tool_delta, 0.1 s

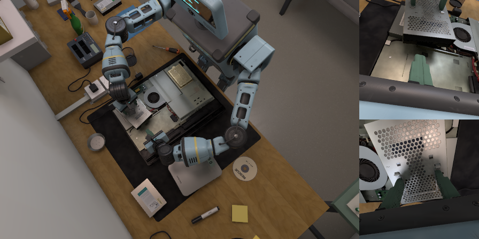R -286 1118 443, 0 100 1, -69 1 -73, 62. L -190 1146 321, -51 54 67, 79 0 61, 0. Base. Camera 1237, -2 95 32, 100 3 0

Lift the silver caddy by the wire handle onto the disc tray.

R488501503500500513490 L507501519500500500501 B500500500
